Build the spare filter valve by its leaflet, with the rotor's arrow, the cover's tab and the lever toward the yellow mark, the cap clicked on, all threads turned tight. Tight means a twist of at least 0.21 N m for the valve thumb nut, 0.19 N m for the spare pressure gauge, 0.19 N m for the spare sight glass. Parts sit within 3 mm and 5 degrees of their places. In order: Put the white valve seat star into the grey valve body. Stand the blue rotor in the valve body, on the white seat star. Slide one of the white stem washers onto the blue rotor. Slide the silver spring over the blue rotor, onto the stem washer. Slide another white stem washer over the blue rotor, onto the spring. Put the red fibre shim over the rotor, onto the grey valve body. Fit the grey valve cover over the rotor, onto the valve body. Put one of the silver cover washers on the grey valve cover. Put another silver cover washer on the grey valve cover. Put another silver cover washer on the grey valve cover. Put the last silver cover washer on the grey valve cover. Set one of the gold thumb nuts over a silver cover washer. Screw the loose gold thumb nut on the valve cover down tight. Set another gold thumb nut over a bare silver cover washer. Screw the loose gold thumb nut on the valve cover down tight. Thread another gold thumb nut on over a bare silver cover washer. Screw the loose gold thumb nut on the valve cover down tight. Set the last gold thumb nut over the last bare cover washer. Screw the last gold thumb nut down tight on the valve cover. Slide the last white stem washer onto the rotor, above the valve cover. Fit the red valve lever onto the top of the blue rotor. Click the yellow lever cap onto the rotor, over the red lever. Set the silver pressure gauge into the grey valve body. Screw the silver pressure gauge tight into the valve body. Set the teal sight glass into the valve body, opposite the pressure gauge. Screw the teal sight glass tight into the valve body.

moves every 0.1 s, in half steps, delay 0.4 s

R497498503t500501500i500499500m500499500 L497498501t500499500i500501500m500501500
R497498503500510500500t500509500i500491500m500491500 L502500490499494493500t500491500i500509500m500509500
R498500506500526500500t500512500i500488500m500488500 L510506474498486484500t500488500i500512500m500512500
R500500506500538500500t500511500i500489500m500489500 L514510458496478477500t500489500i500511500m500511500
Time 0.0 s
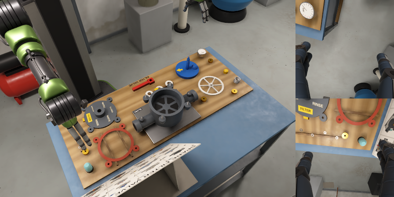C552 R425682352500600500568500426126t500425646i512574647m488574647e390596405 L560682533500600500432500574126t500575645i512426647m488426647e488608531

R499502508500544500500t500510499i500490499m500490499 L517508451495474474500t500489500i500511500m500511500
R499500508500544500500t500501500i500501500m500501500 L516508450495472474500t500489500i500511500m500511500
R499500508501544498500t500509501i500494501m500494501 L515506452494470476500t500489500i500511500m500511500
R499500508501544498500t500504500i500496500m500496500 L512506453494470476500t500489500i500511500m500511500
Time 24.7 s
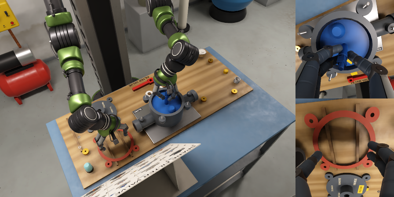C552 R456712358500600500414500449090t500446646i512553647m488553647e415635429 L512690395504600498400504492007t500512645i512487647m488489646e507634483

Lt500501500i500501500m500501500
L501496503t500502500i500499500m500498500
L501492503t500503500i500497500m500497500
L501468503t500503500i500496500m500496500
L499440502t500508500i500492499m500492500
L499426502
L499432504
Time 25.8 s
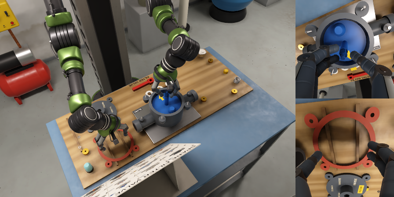C552 R456712358500600500414500449090t500446646i512553647m488553647e415635429 L512683395504600497400504492023t500521645i512480646m488481646e507634483

hold
L503502525500486500500t500505500i500496500m500495500
L507508548499470502500t500512500i500489500m500489500
L511512565499458502500
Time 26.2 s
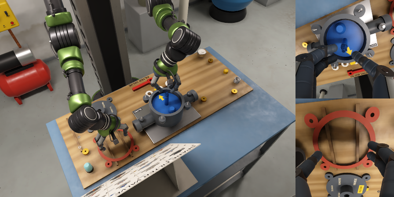C552 R456712358500600500414500449090t500446646i512553647m488553647e415635429 L512677396504600497400504492027t500523645i512478646m488478646e507634482

L512510567499454504500t500507500
L510510566499454502500
L510514566499454502500
L511516565499456502500
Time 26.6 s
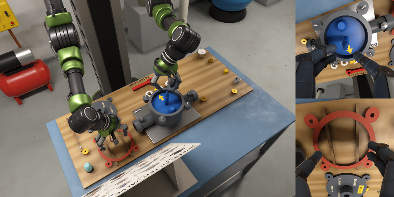C552 R456712358500600500414500449090t500446646i512553647m488553647e415635429 L512678399504600498401504484036t500527645i512474646m488474646e506636487

R499498502 L510518562499456502500
L509518559501456503500
L509520559501454503500
L509522558499454502500
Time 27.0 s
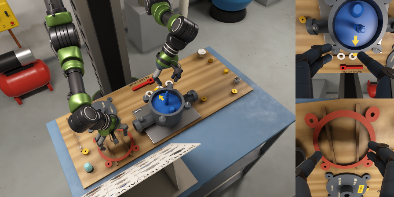C552 R456712358500600500414500449090t500446646i512553647m488553647e415635429 L514680411503600498410502456050t500534645i512467646m488467646e504643501

L509526558500456500500
L508530555500456500500
L507534552500456500500
L507538548500454500500
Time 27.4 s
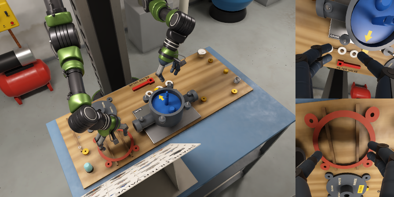C552 R456712358500600500414500449090t500446646i512553647m488553647e415635429 L516684422502600499426501433050t500534645i512467646m488467646e501647514

L507542546500456500500
L506546543499456502500
L506552539499456502500
L504560534500454500500
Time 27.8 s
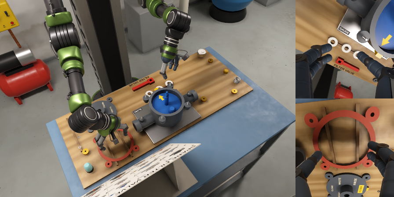C552 R456712358500600500414500449090t500446646i512553647m488553647e415635429 L517689431502600500448500415050t500534645i512467646m488467646e497649527

L504568527500456500500
L503574520500458500500
L501572513498464499500
L500550506498476499500
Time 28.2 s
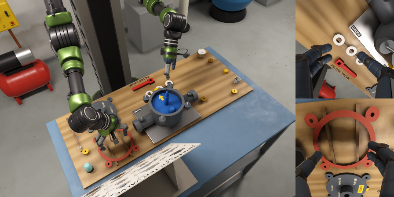C552 R456712358500600500414500449090t500446646i512553647m488553647e415635429 L519698439500600500474500403050t500534645i512467646m488467646e493649537

L499524504
hold
hold
hold
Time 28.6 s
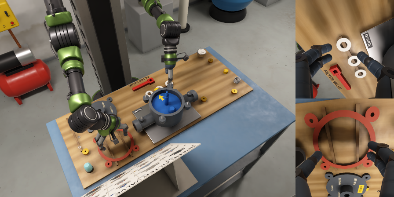C552 R456712358500600500414500449090t500446646i512553647m488553647e415635429 L519711443500600501501501400050t500534645i512467646m488467646e492648542

L499516504
L499532504
L499540504
L499536502t500496500i500504500m500504500
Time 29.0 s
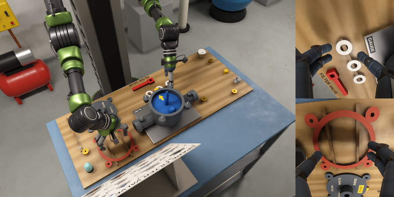C552 R456712358500600500414500449090t500446646i512553647m488553647e415635429 L519714443500600500506500400050t500534645i512467646m488467646e492648543

L499524502t500495500i500505500
L499512502m500505500
Lt500495500i500505500m500505500
Lt500495500i500505500m500504500
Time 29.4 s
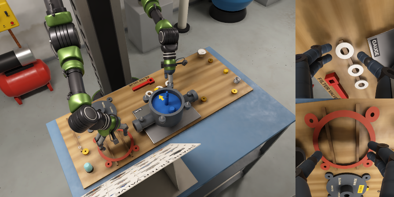C552 R456712358500600500414500449090t500446646i512553647m488553647e415635429 L519719443500600500505500400050t500534645i512467646m488467646e492648542

Lt500495500i500505500m500504500
Lt500495500i500505500m500504500
Lt500501500i500505500m500504500
Lt500498500i500501500m500501500
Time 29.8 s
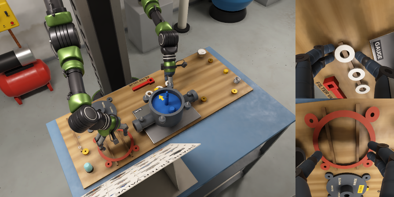C552 R456712358500600500414500449090t500446646i512553647m488553647e415635429 L519722443500600500505500400038t500528645i512472646m488473646e492648542

Lt500494498i500503499m500503499
L500494500t500489497i500504499m500505499
L500466500500506500500t500491497i500505498
L500430500500512500500t500491498i500507498m500507498
L500400496500518500500t500492498m500508498
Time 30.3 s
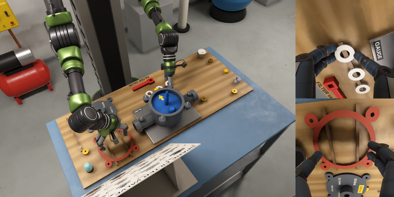C552 R456712358500600500414500449090t500446646i512553647m488553647e415635429 L519722443500600500505500400033t500526646i512476647m488476647e492648542

L497388490500522500500
L497384480500526500500
L495384470500528500500
L493390454502530501500
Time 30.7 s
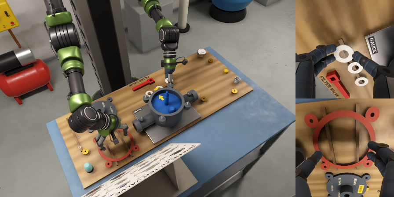C552 R456712358500600500414500449090t500446646i512553647m488553647e415635429 L519714443500600500501500400031t500523645i512476646m488475647e492648542

L491400441502534501500
L490414423502534501500
L487430409499536502500
L484452395499534502500
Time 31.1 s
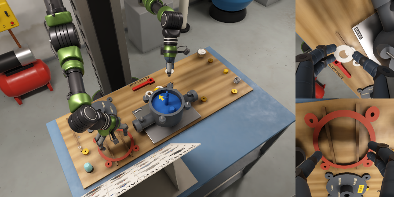C552 R456712358500600500414500449090t500446646i512553647m488553647e415635429 L518693439501600499485500401031t500524645i512476646m488475647e493648539

L484468388500534500500
L483480386500532500500
L484488388500532500500
L484504405499530502500
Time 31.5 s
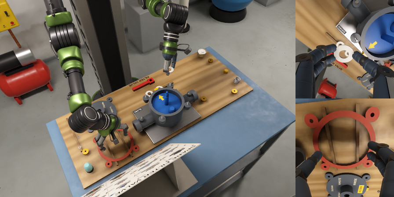C552 R456712358500600500414500449090t500446646i512553647m488553647e415635429 L516679424500600500464500407031t500524645i512476646m488475647e498648522

L488514428497524501500
L494516461497516501500
hold
hold
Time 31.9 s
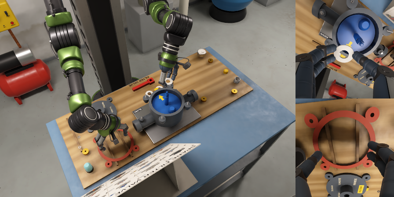C552 R456712358500600500414500449090t500446646i512553647m488553647e415635429 L514676403500600501445501416031t500524645i512476646m488475647e503643501

hold
hold
L499518502502500501500
L497536501504500500500
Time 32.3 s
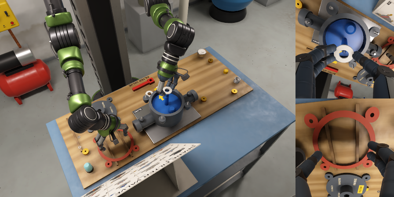C552 R455712358500600500414500449090t500446646i512553647m488553647e415635429 L512678395500600500437500422031t500524645i512476646m488475647e504639492

L497548501
L499546502
L501544503
L500544504
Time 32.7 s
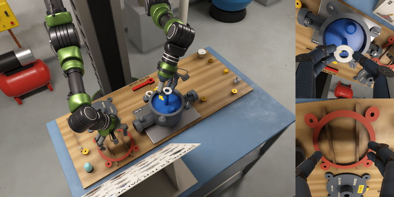C552 R455712358500600500414500449090t500446646i512553647m488553647e415635429 L512680395500600501437500422031t500524645i512476646m488475647e504639492

L500544504
L499544504
L499542502
L499540502500500500500
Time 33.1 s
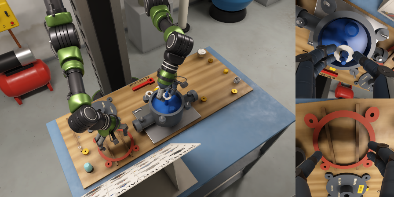C552 R455712358500600500414500449090t500446646i512553647m488553647e415635429 L512689395500600502437502422031t500524645i512476646m488475647e504639492

L501526503
L501512503
hold
hold
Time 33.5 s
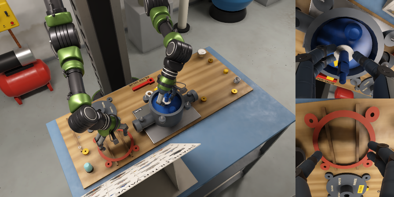C552 R455712358500600500414500449090t500446646i512553647m488553647e415635429 L512697395500600502437502422031t500524645i512476646m488475647e504640493

L501498503t500495499i500505499m500506498
Lt500498500i500502500m500502500
Lt500501500i500499500m500499500
L499494502t500502500i500498500m500498500
L499470502t500503500i500497500m500497500
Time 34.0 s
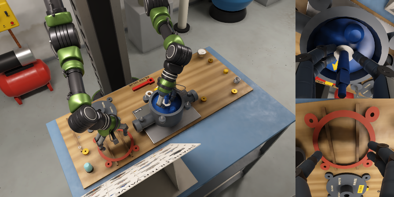C552 R455712358500600500414500449090t500446646i512553647m488553647e415635429 L512699395500600502437502422031t500524645i512476646m488475647e504639492

L499442502t500504500i500496500m500496500
L499414502t500505500i500495500m500496500
L499404504t500505500
L499412504
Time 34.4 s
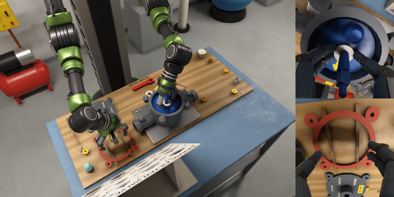C552 R456712358500600500414500449090t500446646i512553647m488553647e415635429 L512699395500600502438502422034t500525645i512474647m488474647e504639492

L501430503
L501458503
hold
hold
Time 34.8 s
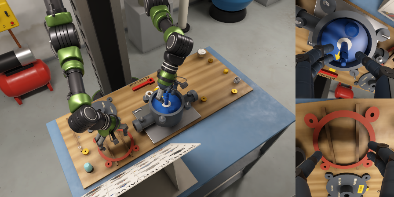C552 R455712358500600500414500449090t500446646i512553647m488553647e415635429 L512686395500600502437501422043t500530645i512470647m488470647e504639492

hold
L530490516500496500500t500497500i500503500m500503500
L560484533500490500500t500496499i500504499m500504499
L590494549500488500500t500498500i500503500m500503500
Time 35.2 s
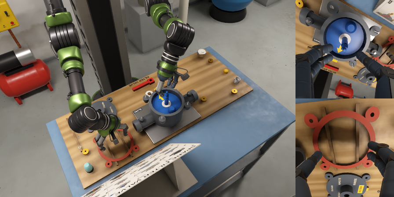C552 R455712358500600500414500449090t500446646i512553647m488553647e415635429 L512677395500600502437502422046t500532645i512469647m488469647e504639491

L606512558500488500500t500495499i500504499m500504499
L614528561500488500500t500500501i500500501m500500501
L615534561500488500500i500499500m500499500
L614538561500488500500i500499500
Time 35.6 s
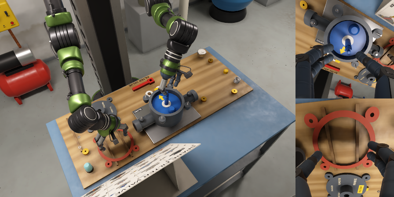C552 R455712358500600500414500449090t500446646i512553647m488553647e415635429 L517676397500600502439502420042t500530645i512471647m488471647e506639492

L612538560499488497500
L612538560499488497500
L612538560499488497500
L614538561500488500500
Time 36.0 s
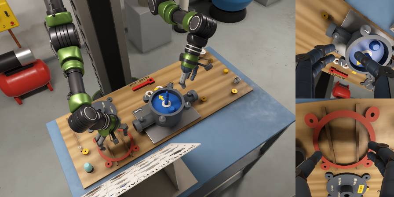C552 R456712358500600500414500449090t500446646i512553647m488553647e415635429 L537679408499600502446501416039t500528645i512472647m488473647e511641498

L614538561500488500500
L612538560501488498500
L613540558499488497500
L610542559499488497500
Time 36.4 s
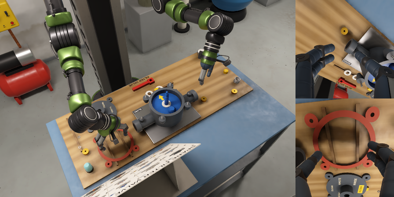C552 R456712358500600500414500449090t500446646i512553647m488553647e415635429 L557687418499600501452501412040t500529646i512472646m488472646e516642503

L610546559499488497500
L606550558501488498500
L601556554500488500500
L580562543500490500500
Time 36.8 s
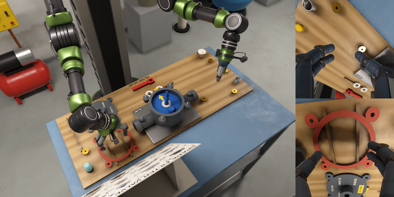C552 R456712358500600500414500449090t500446646i512553647m488553647e415635429 L575693427499600501458501409040t500529646i512472646m488472646e523640505

L556562531499492497500
L527542517499494497500
L510518508
L501502503
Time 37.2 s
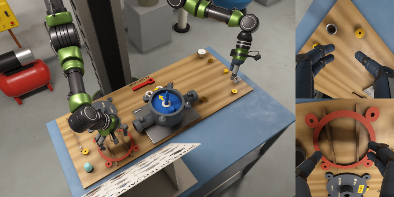C552 R456712358500600500414500449090t500446646i512553647m488553647e415635429 L598704439499600501466500406040t500529646i512472646m488472646e534636505

hold
hold
L497498501
hold
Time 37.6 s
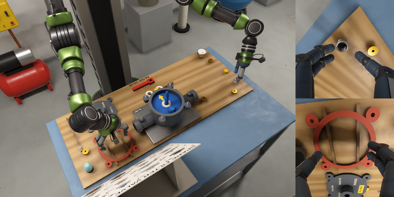C552 R456712358500600500414500449090t500446646i512553647m488553647e415635429 L606712443499600500470500405040t500529646i512472646m488472646e540632504

L496498500
L494498500
hold
hold
hold
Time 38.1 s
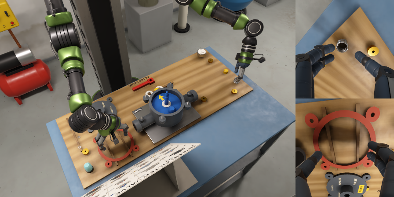C552 R456712358500600500414500449090t500446646i512553647m488553647e415635429 L606712443500600500470500405040t500529646i512472646m488472646e540632504

L506512507
L512528509
L512538509500502500500
L504536506t500495500i500504500m500504500
L501524503t500494500m500505500
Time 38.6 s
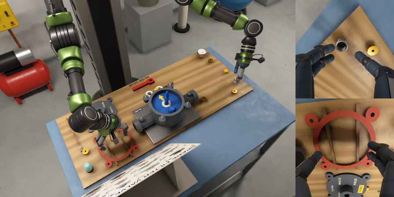C552 R456712358500600500414500449090t500446646i512553647m488553647e415635429 L605712443500600500470500405040t500529646i512472646m488472646e540633504

L499512502t500494500i500504500
Lt500494500i500504500m500505500
Lt500494500i500504500m500505500
Lt500494499i500504500m500505500
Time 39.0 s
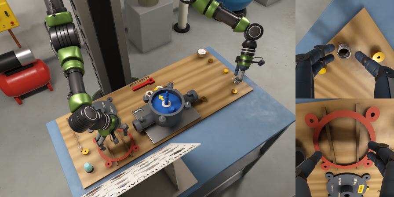C552 R456712358500600500414500449090t500446646i512553647m488553647e415635429 L607719444499600500469500405038t500528646i512473646m488472646e544629502

Lt500499499i500504500m500499500
Li500504500
Lt500497499i500501500m500502499
Lt500493498i500502499m500506498
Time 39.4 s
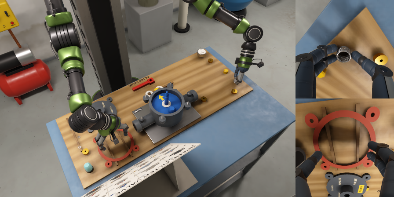C552 R456712358500600500414500449090t500446646i512553647m488553647e415635429 L607720444500600500469500405026t500521646i512478646m488478647e545628502

L494494500t500494499i500501499m500505499
L478476491500502500500t500494499i500503499m500505499
L454454480500506500500i500504499m500506499
L427440467499508497500t500494498
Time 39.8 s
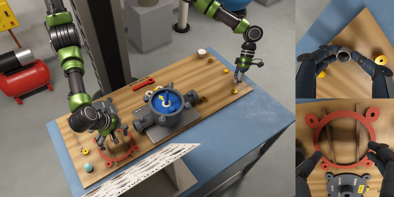C552 R456712358500600500414500449090t500446646i512553647m488553647e415635429 L607720444500600500469500405025t500521645i512480647m488477647e545628502

L408438457499510497500t500493498i500505499m500507499
L396440452500510500500t500492497m500508498
L395442449499510502500t500492497i500506498
L398442448499510502500m500509497
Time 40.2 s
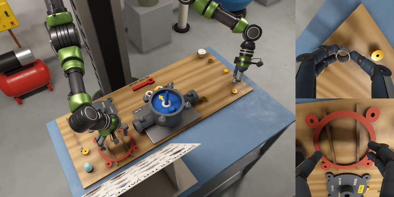C552 R456712358499600500414500449090t500446646i512553647m488553647e415635429 L604717442500600500468500405023t500519646i512480646m488477647e541631503

L398444448500512500500
L397442450500512500500
L397442450499510502500
L397442450499510502500
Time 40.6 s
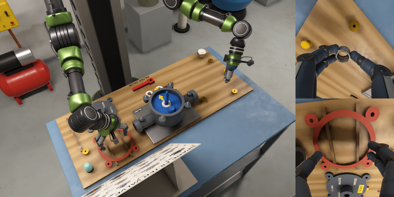C552 R456712358500600500414500449090t500446646i512553647m488553647e415635429 L587706434501600500462500407022t500518645i512480646m488478647e527639505

L395444449499510502500
L397444450500512500500
L398442448500510500500
L398442448499510502500
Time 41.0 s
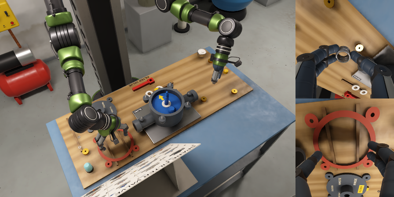C552 R456712358500600500414500449090t500446646i512553647m488553647e415635429 L568696424501600500456500410022t500519645i512481646m488478647e519642505

L397442450499510502500
L397444450499512502500
L395448449499512502500
L393454449499512502500
